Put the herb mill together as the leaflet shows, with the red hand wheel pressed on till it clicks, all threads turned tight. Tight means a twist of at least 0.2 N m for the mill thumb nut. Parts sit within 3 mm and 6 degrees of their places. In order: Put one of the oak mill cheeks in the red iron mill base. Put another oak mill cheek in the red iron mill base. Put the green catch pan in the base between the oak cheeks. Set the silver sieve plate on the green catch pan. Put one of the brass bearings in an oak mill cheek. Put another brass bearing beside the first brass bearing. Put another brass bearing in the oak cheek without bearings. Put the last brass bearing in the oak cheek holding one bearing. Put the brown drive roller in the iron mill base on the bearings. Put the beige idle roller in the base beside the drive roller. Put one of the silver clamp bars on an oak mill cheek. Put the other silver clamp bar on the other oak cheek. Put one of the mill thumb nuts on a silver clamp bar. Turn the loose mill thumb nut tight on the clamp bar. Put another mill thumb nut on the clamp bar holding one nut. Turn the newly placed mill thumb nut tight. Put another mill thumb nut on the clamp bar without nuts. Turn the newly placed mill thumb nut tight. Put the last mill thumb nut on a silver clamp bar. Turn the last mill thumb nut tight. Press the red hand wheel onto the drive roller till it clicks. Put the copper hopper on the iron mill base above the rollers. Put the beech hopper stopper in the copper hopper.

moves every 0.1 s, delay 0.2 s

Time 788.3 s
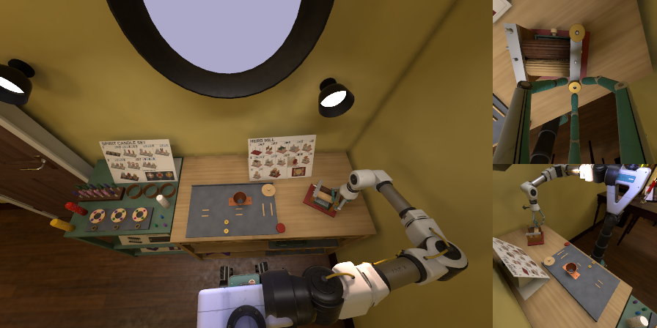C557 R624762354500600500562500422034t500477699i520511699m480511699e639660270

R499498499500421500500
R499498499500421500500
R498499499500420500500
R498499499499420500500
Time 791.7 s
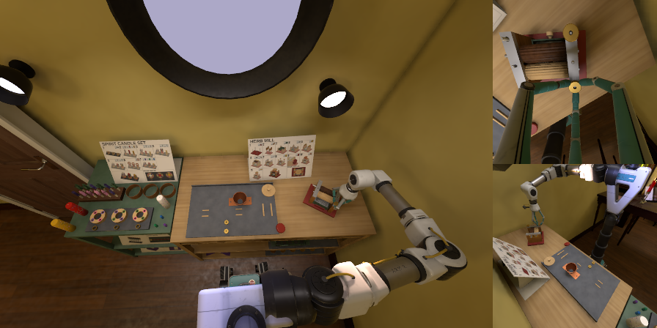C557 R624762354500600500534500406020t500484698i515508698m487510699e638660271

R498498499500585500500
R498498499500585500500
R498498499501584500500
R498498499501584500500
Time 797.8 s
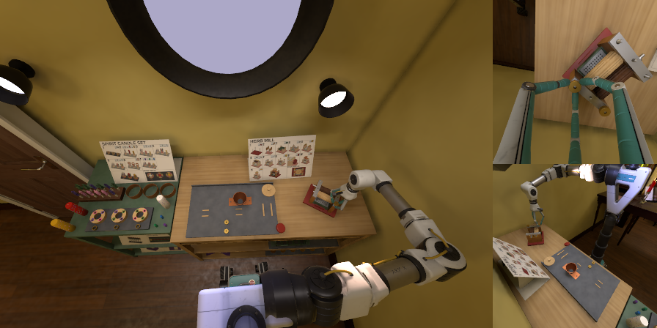C557 R624762354500600500537500593023t500483700i516508700m485510700e639661270

R499498499501584500500t500516495i477489491m519487492
R499498499500584500500t500518493i475487489m522486490
R499498499500584500500t500520493i472486488m524484489
R499498498500584500500t500519493i473486488
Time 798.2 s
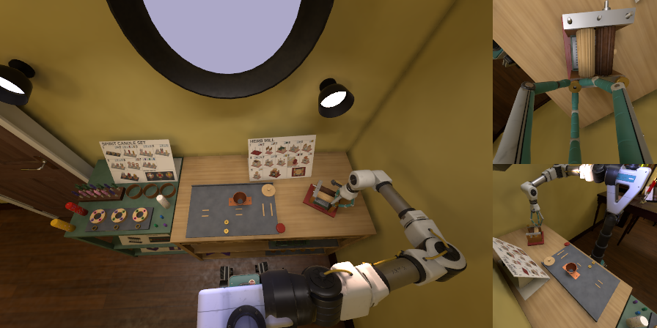C557 R624762354500600500590500543021t500484699i515508699m485509699e638661270

R499498498501585500500t500520493i472486488
R499498498501585500500
R499498498500585500500
R498498498500584500500
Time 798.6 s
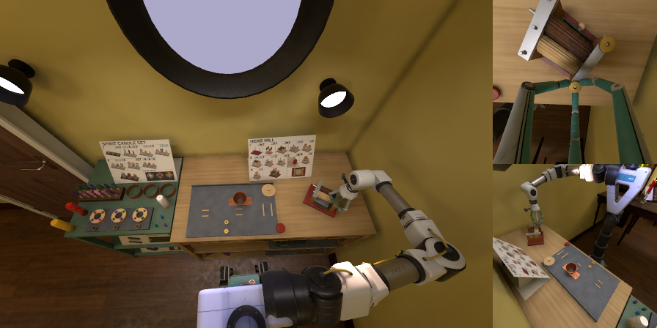C557 R624762354500600500590500457020t500484698i515508699m486509699e638661270

R498498498500584500500
R498498498500584500500
R498498498500585500500
R498498498500585500500
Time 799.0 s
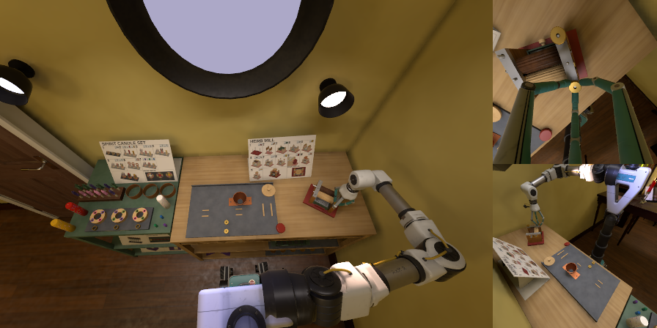C557 R624762354500600500512500401020t500484698i515508699m486509699e638661270

R498498498501585500500
R498498498501584500500
R498498499501584500500
R498498499500584500500e500498503
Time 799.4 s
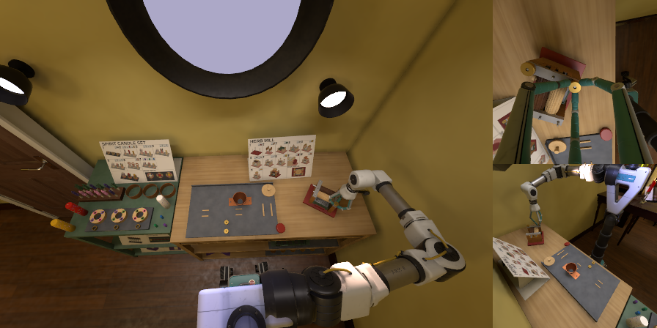C557 R624762354500600500439500421020t500484698i514508699m485509699e638662270

R498498499500585500500
R498498499500585500500
R498498499501585500500
R498498499501584500500
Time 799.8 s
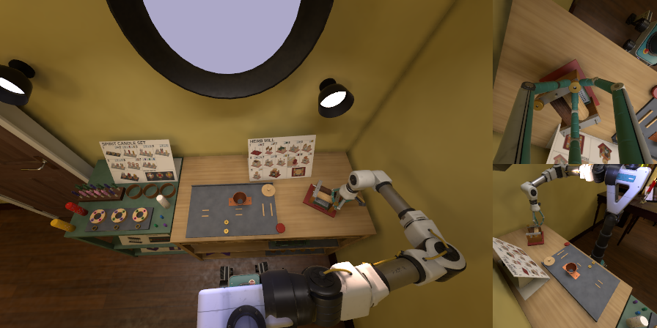C557 R624762354501600500400501509020t500484698i514508699m485509699e638661270

R498498499501580500500t500519493i473487488
R498498499500560500500
hold
Rt500516495i477488491m521486491
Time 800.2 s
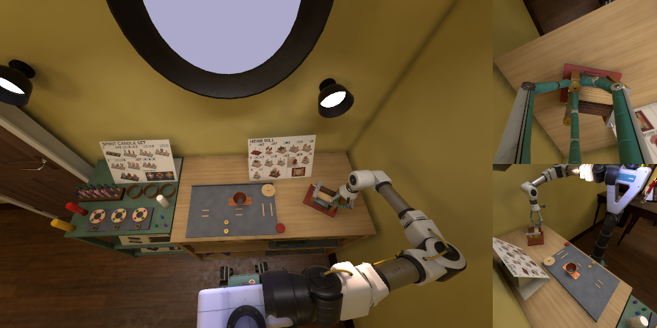C557 R624763354501600500444500583020t500484698i514508699m485509699e638661270

R499498499t500513496i481490493m518488492
hold
hold
R499498499501498500500t500510497i486493495m514491495
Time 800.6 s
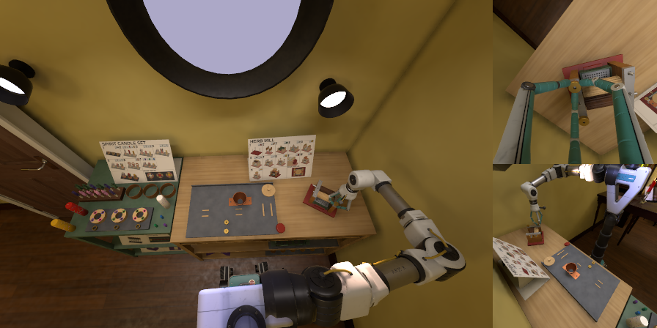C557 R624763354501600500472500596020t500484699i514508699m485509699e638661270

R499498499501492500500t500503499i495497498m505497498
R499498499500473500500t500499500i501500500m499500500
R499498499500452500500t500499500i501501500m499501500
R499498499500434500500t500499500i502501500m499501500
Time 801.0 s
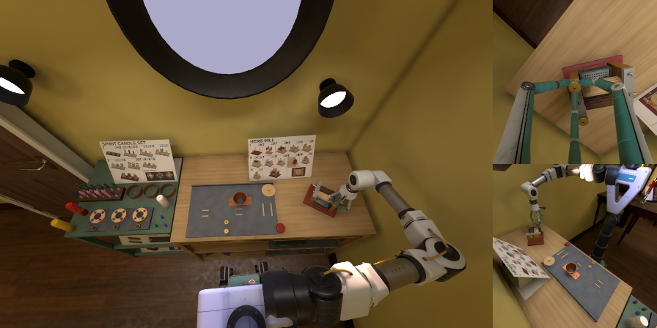C557 R624763354500600500468500595022t500483699i515509699m484509699e638661270

R499498499500426500500t500498500i502501500m499502500
R499499499500422499500t500497500i503501500m498502500
R499499499500421499500
R499499499500420499500i503501500
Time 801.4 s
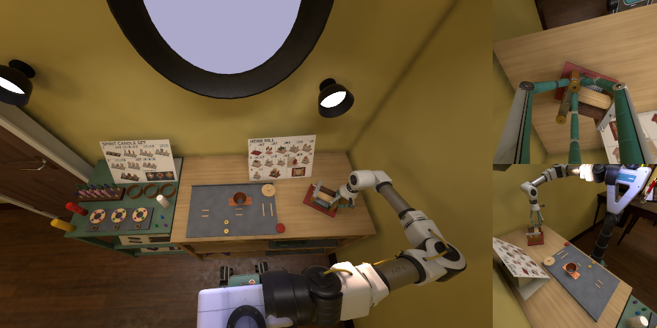C557 R624762354500600501417500556027t500480699i517510699m482510699e638661270

R499498499499421500500t500499500m499501500
R499498498499421500500t500499500
R498498499500421500500
R498499499500420500500
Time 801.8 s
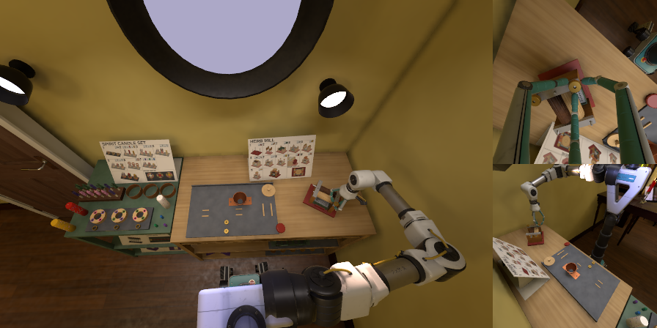C557 R624762354500600500401500486032t500478699i520511699m480511699e638661270

R498499499500420500500t500499500
R499499498500420499500
R499499499500421499500
R499498499500421500500
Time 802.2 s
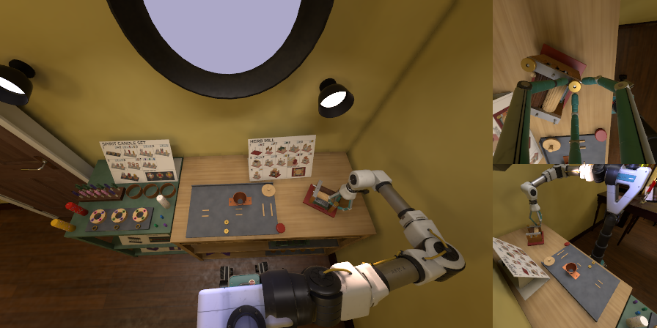C557 R624762354500600500445500417034t500477699i520511699m480512699e638662270

R499498499500421500500
R499498499500421500500
R499498499500421500500
R499498499500420500500
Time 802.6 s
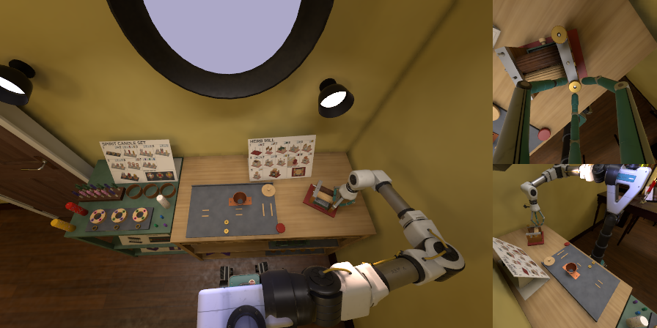C557 R624763354500600500535500406034t500476699i520511699m480512699e638662270

R498498498500420500500
R498499498500420500500e501497501
R498499499500421500500
R499498499500421500500
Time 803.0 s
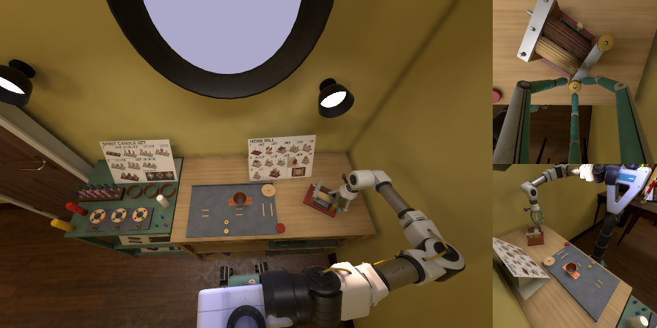C557 R624762354500600500589500454034t500476699i520511699m480512699e638662270

R499498499500421500500
R500498498500421500500
R499499498500420500500
R499499499500420499500
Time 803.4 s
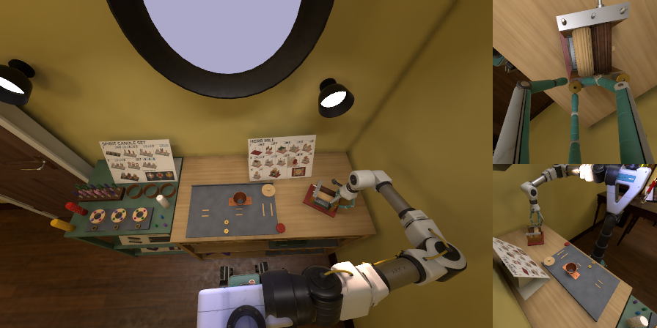C557 R624762354500600500589500545034t500476699i520511699m480512699e639661270

R499498499500424499500
R499498499500444499500
R499498499499467500500
hold
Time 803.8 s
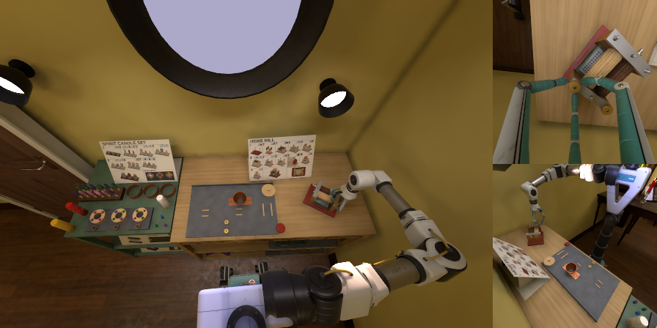C557 R624762354500600501528499596034t500476699i520511699m480512699e639661270

R498499499500495500500
hold
hold
hold
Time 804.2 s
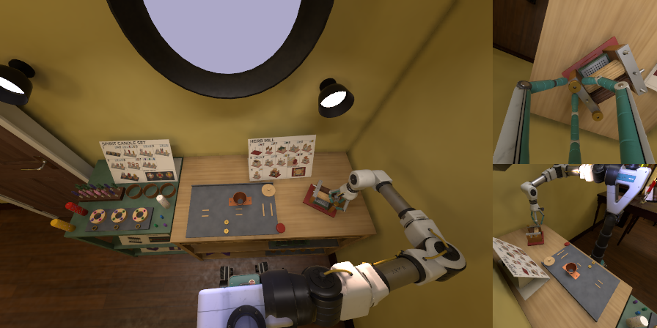C557 R624762354500600500508500600034t500476699i520511699m480512699e638661270

R499498498500501500500t500502500i498499500m502499500
R499498499500503500500t500504500i496498500m504498500
R499498499500508500500
R499499499500516500500t500504500i496498500m504498500
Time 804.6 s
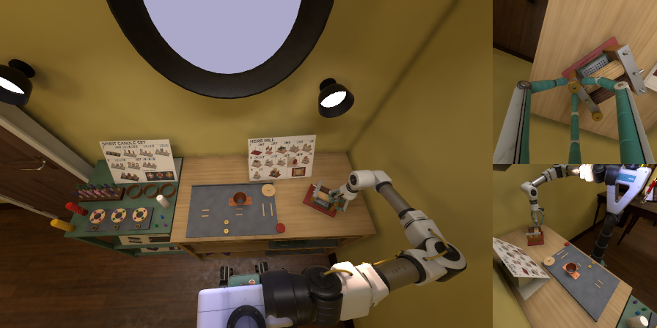C557 R624762354500600500508500600032t500477699i519511699m481511699e639661270

R499499499500535500500t500504500i497498500m504498500
R499499498500556500500t500504500m500499500
R499499498500572500500t500506498i491495497m508494497
R499499499500580500500t500512496i481491493m517488493
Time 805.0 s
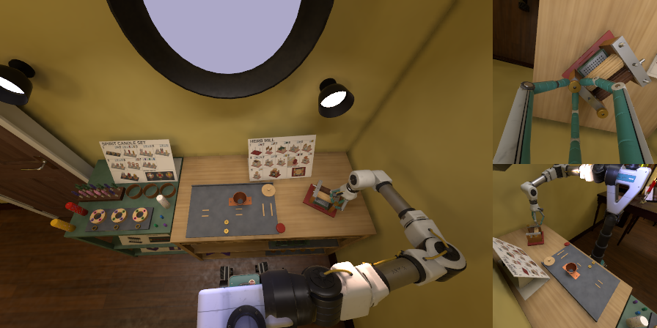C557 R624762354500600500529500596024t500482699i516509700m484510700e639661270

R499499499500583500500t500515494i477488490m521486491
R499498499501584500500i476489490m521486491
R499498499501584500500t500516494i475488489m523486490
R499498498501584500500t500519493i471486487m527484488
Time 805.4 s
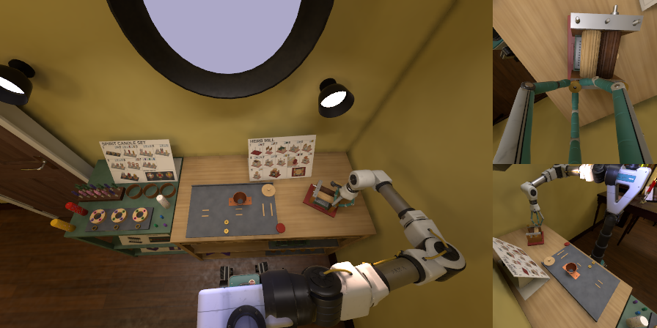C557 R624762354500600500590500543021t500484698i515508699m486509699e638661270

R499498498500584500500t500522491i468484485m530482485
R499498498500585500500
R499498498500585500500i467484484
R499498498500585500500t500523492i466484484m530481485
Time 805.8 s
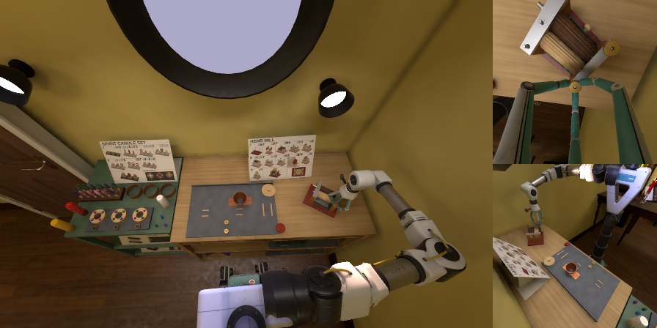C557 R624762354500600500590500457020t500484698i515508699m486509699e639661270

R499498498501584500500
R499498498501584500500
R499498498500584500500e500499502
R499498498500585500500t500524491i466484484m532481485
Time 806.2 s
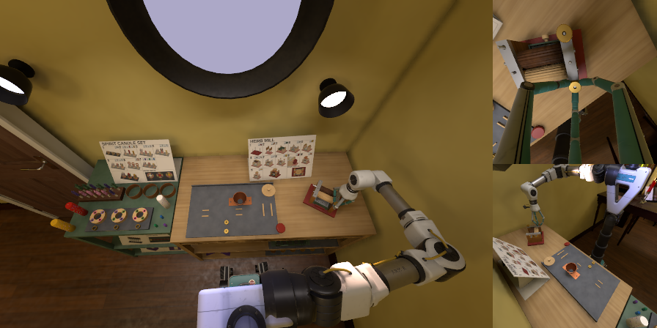C557 R624763354500600500523500403020t500484698i515507699m486509699e638662270

R498498499500585500500
R498498499500585500500
R498498498500584500500
R498498498501584500500
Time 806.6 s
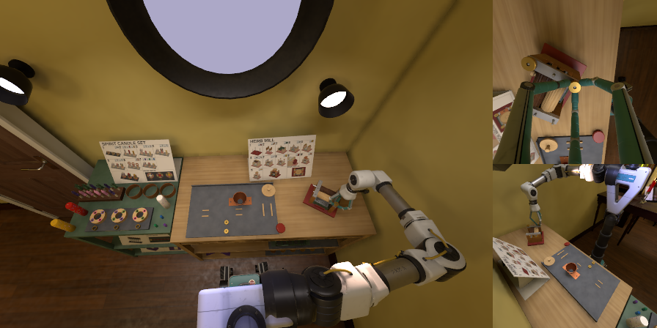C557 R624763354500600500439500421020t500484698i514508699m486509699e638661270

R498498498501584500500
R498498499501585500500
R499498499500585500500
R499498499500585500500t500523491m533482484
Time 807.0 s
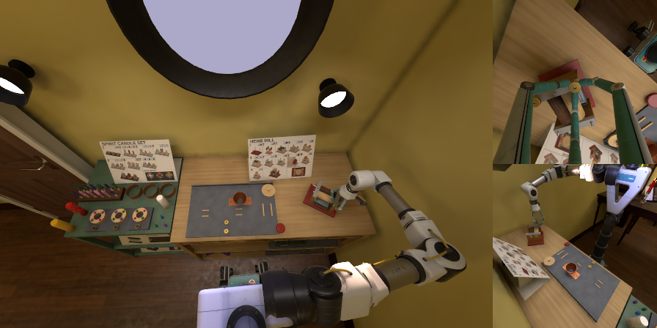C557 R624763354500600501400500498020t500484698i514508699m486509699e638661270

R499498499500585500500
R499498499500580500500
R498498499501560500500
hold
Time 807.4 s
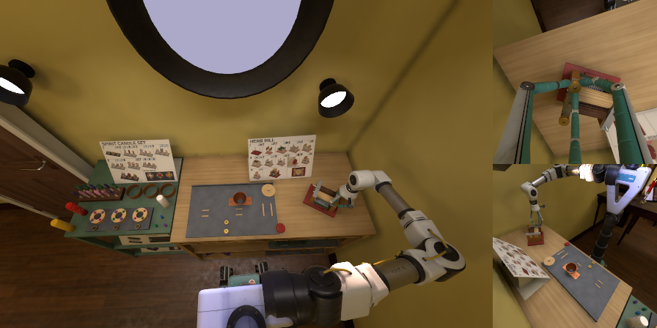C557 R624763354501600500436500577020t500484698i514508699m486509699e638662270

Rt500515495i474489489m524486489
Ri475490490m523487490
R499498499500502500500
hold
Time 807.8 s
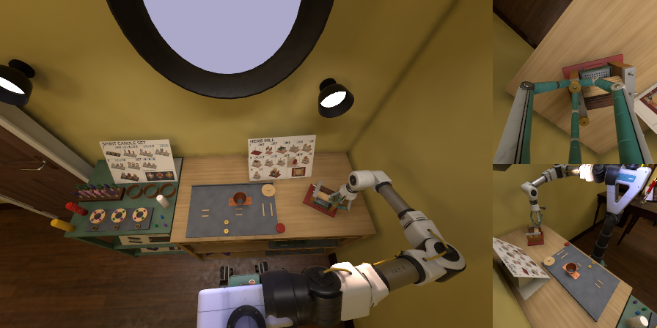C557 R624763354501600501472500596020t500484698i514508699m486509699e638662270

hold
R499498499500498500500t500511497i481492493m518490493
R499498499500492500500t500504499i493497498m506497498
R499498499500472500500t500499500i501500500m499500500
R499498499500450500500t500499500i501501500m499501500
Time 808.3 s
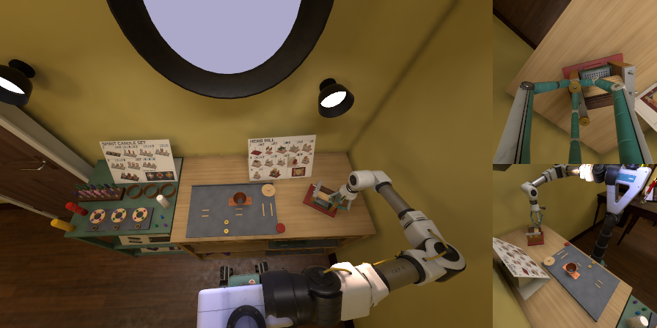C557 R624763354501600500472500596020t500484698i514508699m486509699e638662270

R499498499500432500500t500498500i502501500m499502500
R499499499499423500500t500498500i502501500m499502500
R499499499500420499500i502500500m499502500e500499503
R498499499500419499500t500498500i503501500m498501500
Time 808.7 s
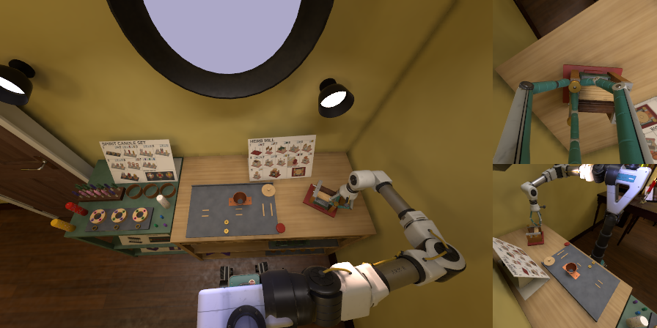C557 R624763354500600501437500577026t500481698i516510699m483510699e638662270

R499498499500419499500m498501500
R499498498500419500500t500498501i502501500m498500500
R499498498500419500500t500498501m498500500
R499498499500419500500
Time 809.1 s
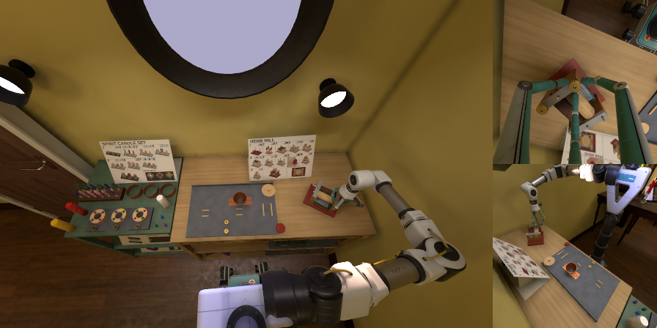C557 R624763354500600500400500504031t500479698i519511699m481512699e638661270

R499498499500418499500
R499499499500418499500
R498499498500418499500
R498499498500419500500t500499500
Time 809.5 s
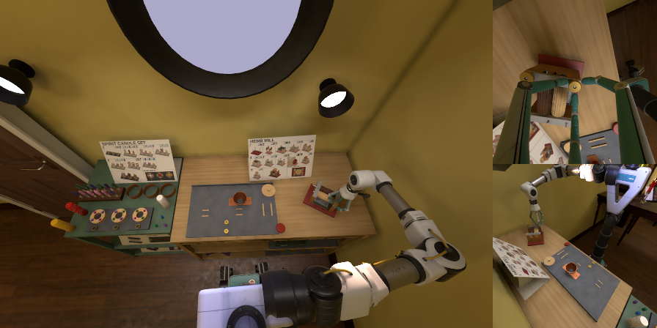C557 R624763354500600500424500435033t500477699i520511699m480512699e638661270

R498498499500419500500
R499498499500419500500
R499498499500419500500
R499499499500418499500
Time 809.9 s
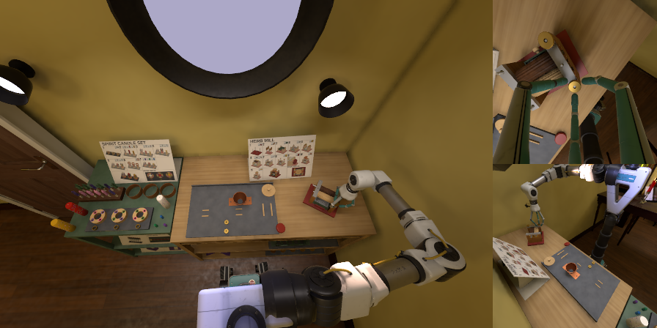C557 R624763354500600500501500400034t500477699i520511699m480512699e639661270

R499499499500418499500
R499499499500418500500
R499498499500419500500
R499498499499419500500
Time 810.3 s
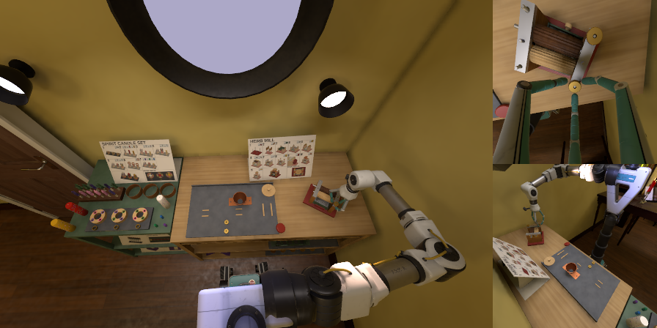C557 R624763354501600500583500444034t500476699i520511699m480512699e638662270

R499498499500419500500
R498498499500422500500e500499503
R498499499500442500500
hold
